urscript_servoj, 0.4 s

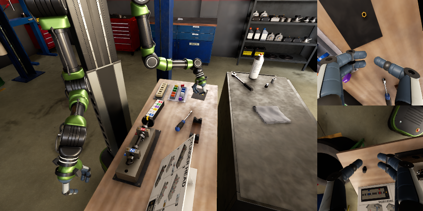R joints 24 -3 99 -27 -66 -135, 441 -431 942, 0 1 -100, -43 90 0, 35, tips 0 -27 146, 12 25 147, -12 25 147. L joints 62 0 83 39 -71 102, 323 542 866, 0 0 -100, 99 -11 0, 15, tips 0 17 130, 12 -16 130, -12 -16 131. Torso joints 804. Base. Camera 907 -402 1599, -59 52 -62, 68 73 -2
servoj([0.4201, -0.0551, 1.7268, -0.4720, -1.1527, -2.3507]) # right
rq_move(185) # right
set_thumb([0.000, -0.027, 0.146]) # right
set_index([0.012, 0.025, 0.147]) # right
set_middle([-0.012, 0.025, 0.147]) # right
servoj([1.0890, -0.0016, 1.4442, 0.6869, -1.2380, 1.7766]) # left
rq_move(224) # left
set_thumb([0.000, 0.017, 0.130]) # left
set_index([0.012, -0.016, 0.130]) # left
set_middle([-0.012, -0.016, 0.131]) # left
set_torso([0.804])
set_base([0.000, 0.000, 0.0000])

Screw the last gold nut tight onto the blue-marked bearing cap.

servoj([1.1145, 0.0694, 1.3041, 0.5497, -0.8778, 2.2196]) # left
rq_move(225) # left
set_middle([-0.012, -0.015, 0.131]) # left
set_base([0.000, 0.000, -0.0003])
